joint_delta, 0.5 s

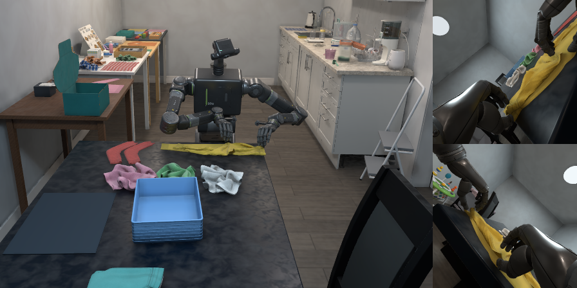R joints 81 11 -104 133 -17 -110 81, 423 53 789, 67 5 -74, 69 32 65, 22, tips 15 28 124, 21 65 125, 4 65 125, -13 66 122, -27 68 110. L joints 3 58 -3 135 27 -28 19, 491 231 791, 65 -17 -74, -61 47 -64, 23, tips 15 -28 124, 21 -66 125, 4 -66 126, -12 -66 121, -27 -68 109. Torso joints 133. Base. Camera 2601 -64 1632, -93 2 -37, 2 100 2

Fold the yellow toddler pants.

R475543635552618538400502t500499500i500500500m500501500r500501500l500501500 L449639573533617508541494t500496500i500502500m500502500r500503500l500503500
